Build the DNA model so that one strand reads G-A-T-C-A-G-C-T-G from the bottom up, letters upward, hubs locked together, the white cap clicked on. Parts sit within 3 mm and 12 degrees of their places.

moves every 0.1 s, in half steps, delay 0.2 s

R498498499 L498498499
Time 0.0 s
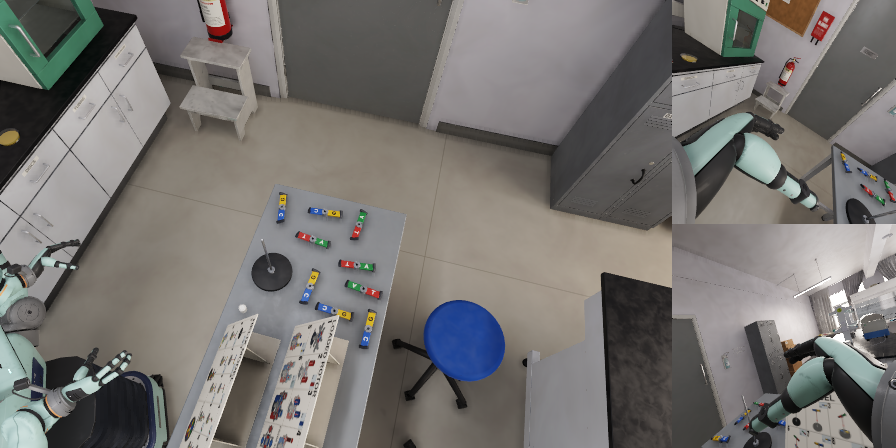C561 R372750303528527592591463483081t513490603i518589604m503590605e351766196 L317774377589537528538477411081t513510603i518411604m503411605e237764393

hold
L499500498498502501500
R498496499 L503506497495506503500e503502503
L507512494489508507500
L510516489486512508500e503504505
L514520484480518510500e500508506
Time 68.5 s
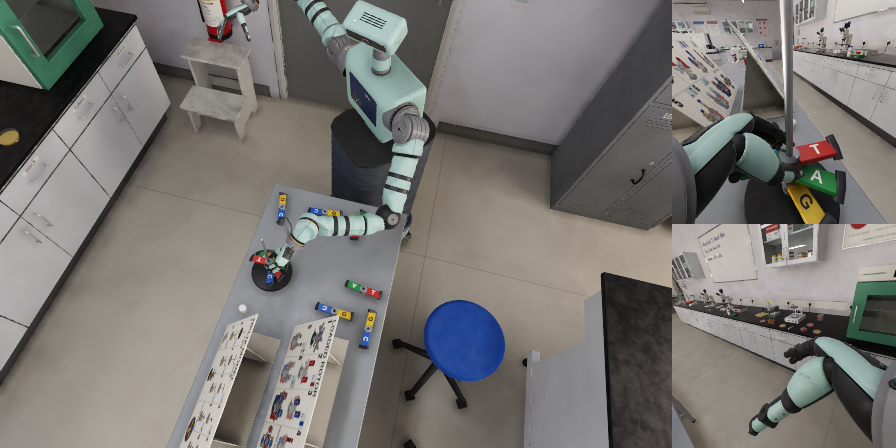C561 R415735565499564423400500501081t513490603i518589604m503590605e468746656 L446834399434574509514500599025t512481605i520444605m505443605e551815435

L524474498
L532464498
L538458496
L541456491501502502500
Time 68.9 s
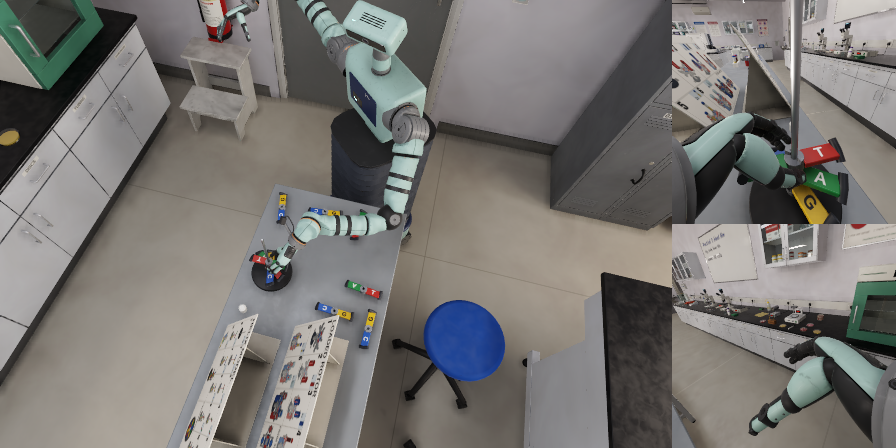C561 R415735565499564423400500501081t513490603i518589604m503590605e468746656 L449832398434574509514500599038t512486605i520436605m505435606e553815434

L546464486501504502500
L553482475501508504500
L561500463502510508500e569482486
L570516452503514510500
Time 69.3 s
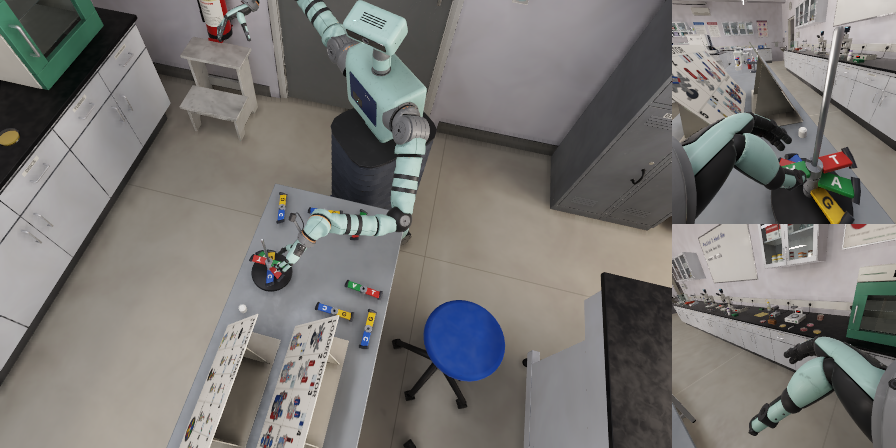C561 R416735565499564423400500501081t513490603i518589604m503590605e468746656 L458823397433574510515500599038t512487605i520436605m505435606e561812431

L578526444503516512500
L581530439503516512500
L581530439503514510500
L581530439502510508500
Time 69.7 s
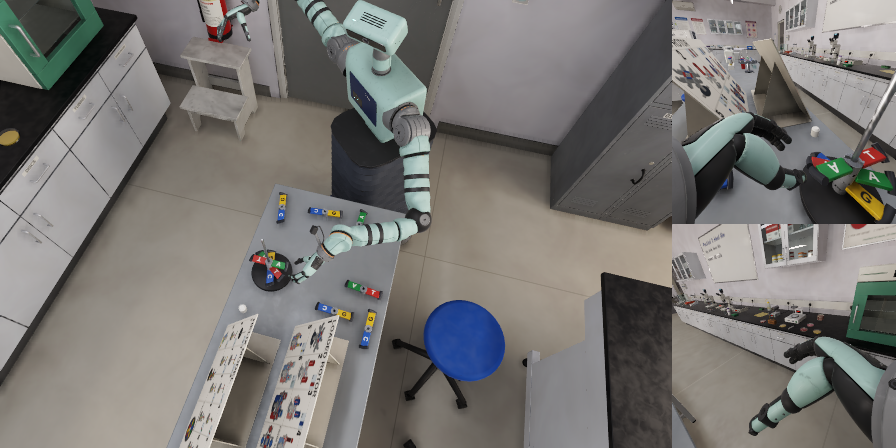C561 R416735565499564423400500501081t513490603i518589604m503590605e468746656 L472827387430569518525500597038t512487605i520436605m505435606e578808428

L581528439502506508500
L582526443502502506500
L583524447
L584520451501498502500
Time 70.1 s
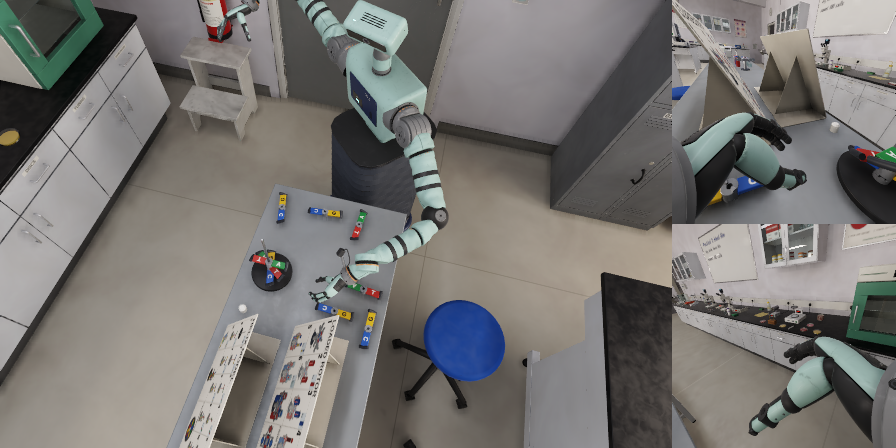C561 R416735565499564423400500501081t513490603i518589604m503590605e468746656 L490834373427563526533500594038t512487605i520436605m505435606e589802428

L581516456500496500500
L571516465500496500500
L553516474
L531520484500498500500
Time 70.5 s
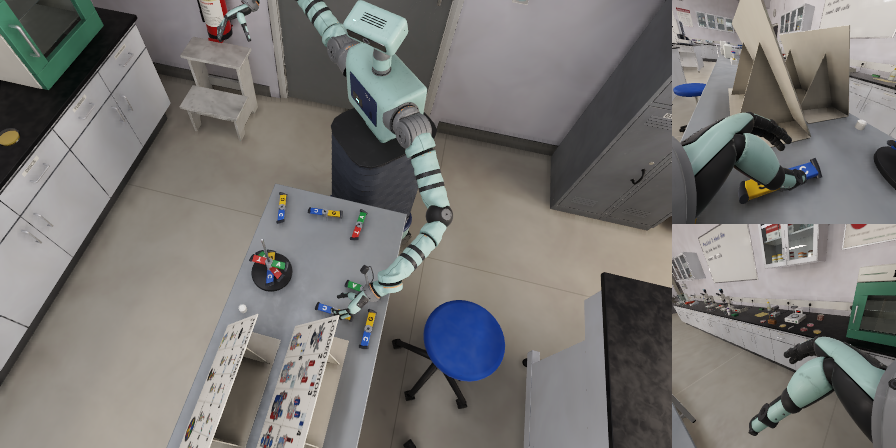C561 R416735565499564423400500501081t513490603i518589604m503590605e468746656 L508839362426562525532500595038t512487605i520436605m505435606e593804430

L513520493
L502516499499498498500
L497510503
L497506503
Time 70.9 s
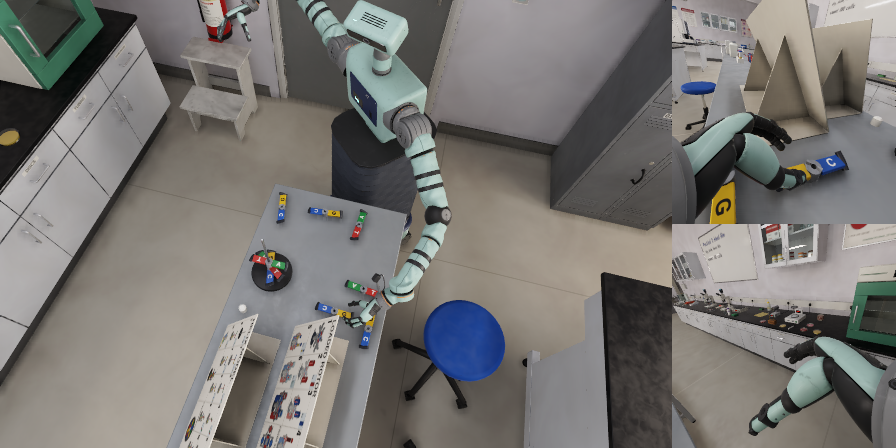C561 R416735564499564423400500501081t513490603i518589604m503590605e468746656 L516844357425562524530500595038t512487605i520436605m505435606e592808432

L499502502
hold
hold
hold
